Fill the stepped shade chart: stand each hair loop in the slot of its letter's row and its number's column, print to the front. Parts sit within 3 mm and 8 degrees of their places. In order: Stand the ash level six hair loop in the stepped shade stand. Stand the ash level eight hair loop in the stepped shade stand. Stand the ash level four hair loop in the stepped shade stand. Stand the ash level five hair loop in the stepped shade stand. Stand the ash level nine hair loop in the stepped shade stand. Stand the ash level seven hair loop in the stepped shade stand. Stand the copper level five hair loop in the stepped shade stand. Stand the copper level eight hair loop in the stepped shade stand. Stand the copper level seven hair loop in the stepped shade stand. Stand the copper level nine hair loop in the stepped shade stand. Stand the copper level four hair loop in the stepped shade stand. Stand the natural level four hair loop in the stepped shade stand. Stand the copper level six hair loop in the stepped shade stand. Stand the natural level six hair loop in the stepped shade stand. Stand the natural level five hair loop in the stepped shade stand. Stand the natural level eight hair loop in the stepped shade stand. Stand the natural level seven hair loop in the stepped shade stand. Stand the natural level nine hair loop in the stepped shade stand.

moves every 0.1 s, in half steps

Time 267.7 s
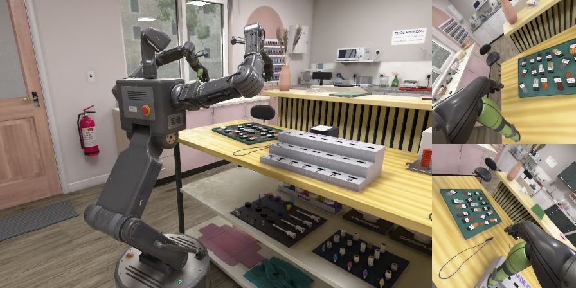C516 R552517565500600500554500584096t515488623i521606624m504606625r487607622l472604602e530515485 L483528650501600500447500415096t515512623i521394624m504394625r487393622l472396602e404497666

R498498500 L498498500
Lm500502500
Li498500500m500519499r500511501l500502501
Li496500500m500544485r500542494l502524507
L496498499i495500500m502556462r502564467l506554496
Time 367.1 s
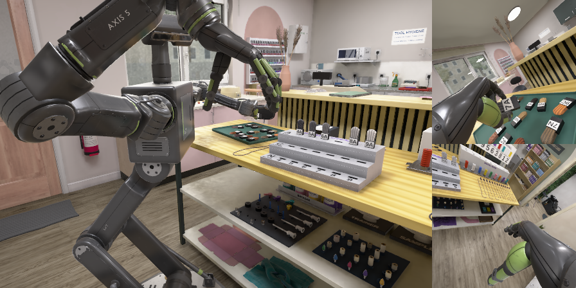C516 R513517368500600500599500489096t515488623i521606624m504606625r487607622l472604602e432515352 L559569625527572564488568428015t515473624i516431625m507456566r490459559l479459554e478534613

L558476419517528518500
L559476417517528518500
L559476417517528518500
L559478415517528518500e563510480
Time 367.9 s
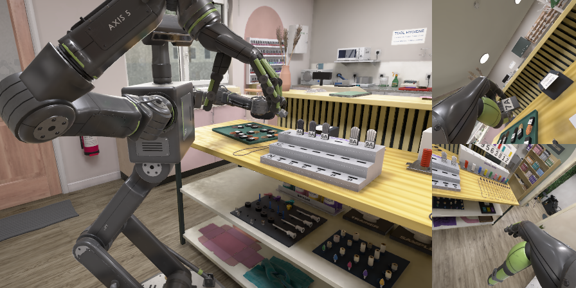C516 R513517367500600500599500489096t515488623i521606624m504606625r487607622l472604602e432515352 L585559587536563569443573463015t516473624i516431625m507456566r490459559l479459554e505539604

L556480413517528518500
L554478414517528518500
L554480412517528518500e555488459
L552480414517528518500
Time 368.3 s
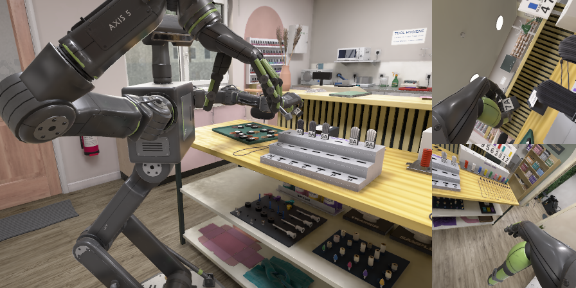C516 R513517367500600500599500489096t515488623i521606624m504606625r487607622l472604602e432515352 L598554568541559569427567486015t516473624i516431625m507456566r490459559l479459554e518539595

L550480415517528518500
L548482415517528518500t500493498i500506499
L546482416519528518500t500492498i500508499m500500499r499499499l500500499
L545482418519528516500t501491498i501509498m500500498r499499498l500499498e538478457
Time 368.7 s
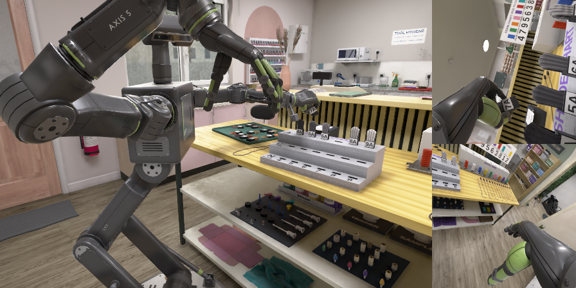C516 R513517367500600500599500489096t515488623i521606624m504606625r487607622l472604602e432515352 L612550546548556568417554514015t515473624i515431625m507456565r490458559l479459553e529536585

L543486419517528518500i502510498
L542488421517528518500t501490497i502511497m500500498r500499498
L538490422517528518500
L536492423517528518500l500500499
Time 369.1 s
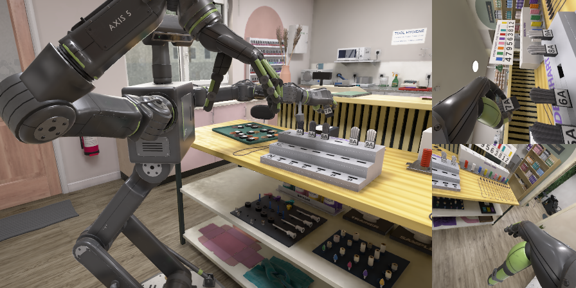C516 R513517367500600500599500489096t515488623i521606624m504606625r487607622l472604602e432515352 L620548530553554565415540535015t516473624i516432625m507455563r490457557l478459552e536532575

L534496423517528518500t500489498i501510498r500500499e524476450
L528506425517528518500
L515520430519528518500
L501534442519528518500
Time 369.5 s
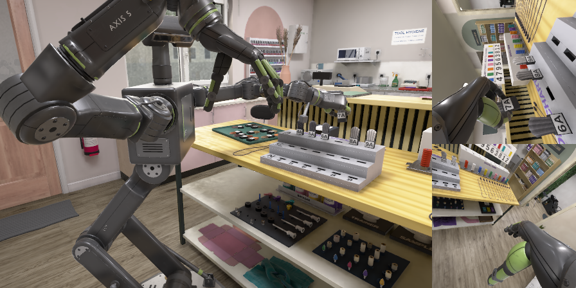C516 R513518367500600500599500489096t515488623i521606624m504606625r487607622l472604602e432515352 L627551511559553561422518560014t515473624i515431625m507456563r490457556l478459551e542528564

L486552460517528518500t501491498i501509498m500499499
L478562477517526516500t500495499i500506499m500499500
L483560492512518513500t500496499i500505499m500500502r500500501l501500501
L494548500506510509500r500501502l501501502e499510504
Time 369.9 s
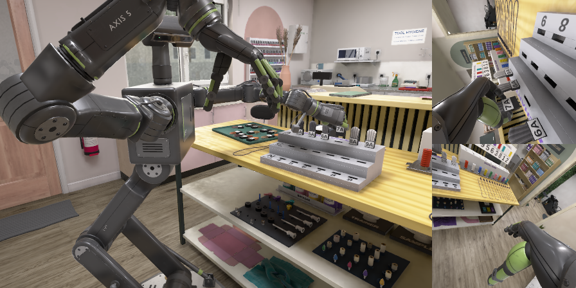C516 R513517367500600500599500489096t515488623i521606624m504606625r487607622l472604602e432515352 L624564506562554557431502573015t515473624i515431625m507455564r490457557l478459551e542532563

L499526502i501505499m500501503
Lr500501502l500501502
hold
hold
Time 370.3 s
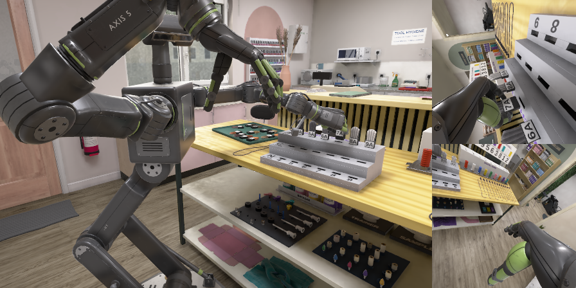C516 R513518367500600500599500489096t515488623i521606624m504606625r487607622l472604602e432515352 L624566506562554557432501573015t515473624i515431625m507456566r490459559l478460553e542532563

hold
hold
L497496505
L496496507
hold
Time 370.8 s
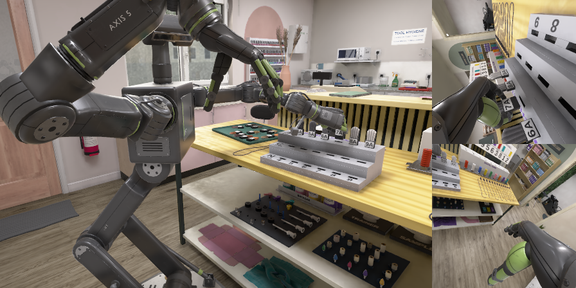C516 R513518367500600500599500489096t515488623i521606624m504606625r487607622l472604602e432515352 L624566506562554557432502573015t515473624i515431625m507456566r490459559l478460554e542532564

L497498503
hold
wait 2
L499502502502502500500
L497508503
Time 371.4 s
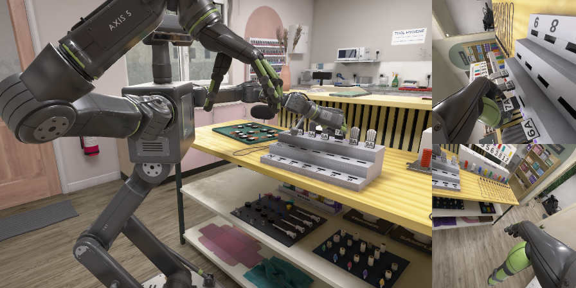C516 R513517367500600500599500489096t515488623i521606624m504606625r487607622l472604602e432515352 L624566506563554557432501574015t515473624i515431625m507456566r490459559l478460554e542532564

L497510503501502498500
L497510503
L499510502
L498510500
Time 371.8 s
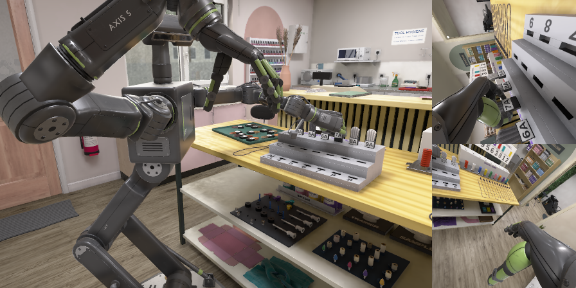C516 R513517367500600500599500489096t515488623i521606624m504606625r487607622l472604602e432515352 L624569507564552557433501574015t515473624i515431625m507456566r490459559l478460554e542534564

L498508500
L499508502
L499508502
L499510502
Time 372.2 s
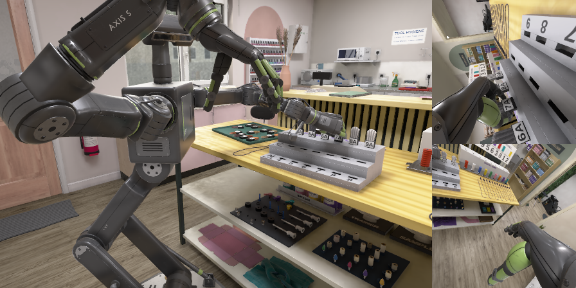C516 R513518367500600500599500489096t515488623i521606624m504606625r487607622l472604602e432515352 L624571506564552557433501574015t515473624i515431625m507456566r490459559l478460554e542535564

L499508502
hold
hold
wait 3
L497500503
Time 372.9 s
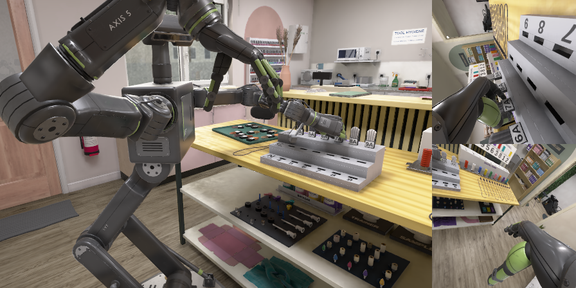C516 R513517367500600500599500489096t515488623i521606624m504606625r487607622l472604602e432515352 L624572506564552557433501574015t515473624i515431625m507456566r490459559l478460554e542536564

hold
hold
hold
Lt500498500i500503500
Lt500499500i500501500
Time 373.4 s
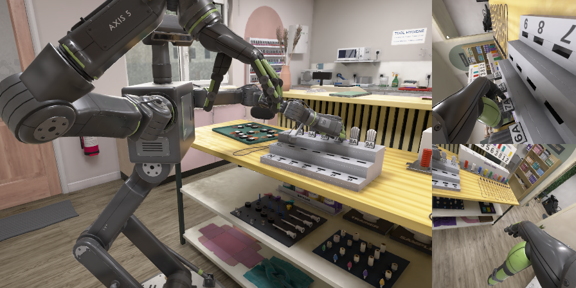C516 R513517367500600500599500489096t515488623i521606624m504606625r487607622l472604602e432515352 L624572506564552557433501574015t515473624i515431625m507456566r490459559l478460554e542536564

Lt500502500i500498500
Lt500504500i500496500
hold
Lt500504500m500500501r500500501l500500501
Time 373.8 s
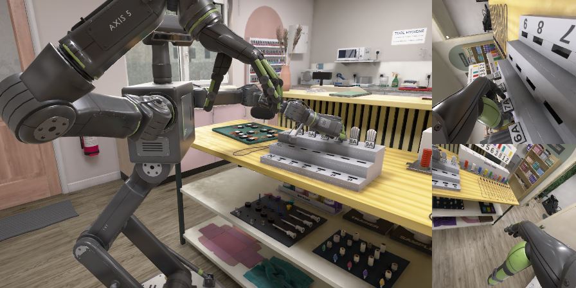C516 R513518367500600500599500489096t515488623i521606624m504606625r487607622l472604602e432515352 L624573506564553557433501574021t514477625i515427626m507456566r490459559l478460554e542536564

Lm500501504r500501503l501501502
Lt501502500m500500506r500502503l501502503
Lm499500506r500502503l501502503
Lr500501503l500500502
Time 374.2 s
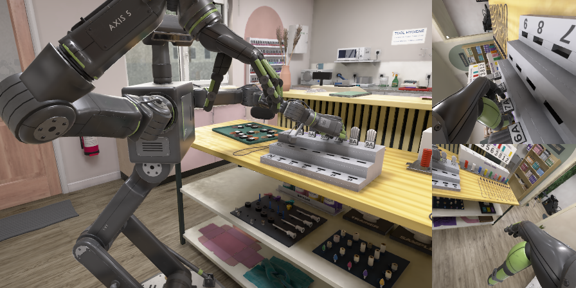C516 R513518367500600500599500489096t515488623i521606624m504606625r487607622l472604602e432515352 L623573506564552557433501574023t515479624i515426626m506456572r490461563l479462557e542536564

L493492498l500500502
L479480491496498499500m500500501r500500502
L462466497489494497500m500500501l500500502
L450454523481488497500r500499501
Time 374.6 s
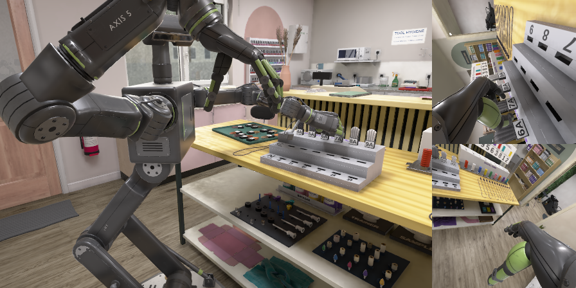C516 R513518367500600500599500489096t515488623i521606624m504606625r487607622l472604602e432515352 L618568506563555555431506572023t515479624i515426626m506456574r490461565l478462559e541535565

L447444551474484494500r500499501e472482559
L451440573469480493500
L454440584470478495500t500503500i500498500
L455442588470478495500
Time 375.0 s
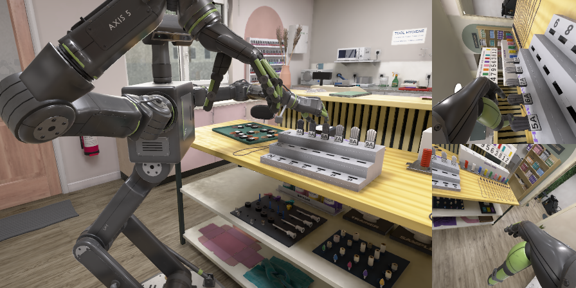C516 R513517367500600500599500489096t515488623i521606624m504606625r487607622l472604602e432515352 L607556521558564551422524558025t515481624i515425626m506456574r490460566l478461560e533532580

L456448592468478496500t500503500i500498500
L457466598468478496500
L459482604470478495500e421498572
L459494606470478497500
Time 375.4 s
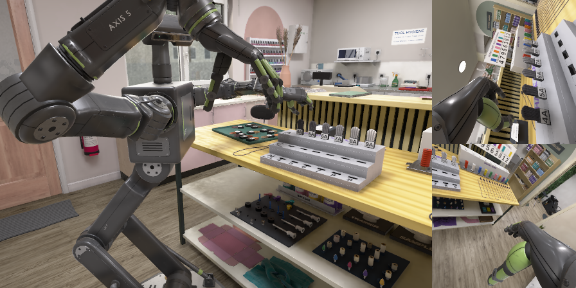C516 R513517367500600500599500489096t515488623i521606624m504606625r487607622l472604602e432515352 L598550539553572544416538539028t515482624i515424626m506456574r490460566l478461560e518532596

L460500608470478497500
L462508607470476497500
L463512605470476497500
L462516603470478497500
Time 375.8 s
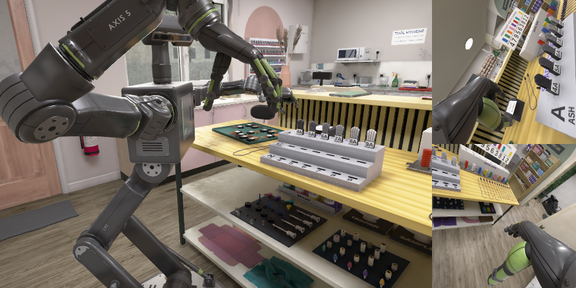C516 R513517367500600500599500489096t515488623i521606624m504606625r487607622l472604602e432515352 L588552565548581534412547512028t515483624i515424626m506456574r490460566l478461560e496533608

L463518605470478497500
L463518605472476497500
L465520604473474499500
L465524604471474499500
